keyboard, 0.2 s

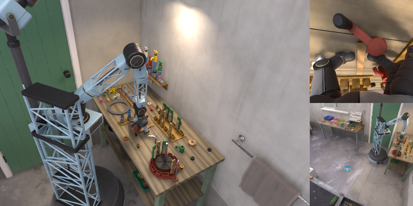R -43 1282 1356, 7 98 21, -63 -12 77, 31, tips 0 -28 158, 30 125 157, 0 26 160, -30 123 159. Base. Camera 1291, 3 59 80, 100 -5 0

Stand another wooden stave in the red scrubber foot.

> f3
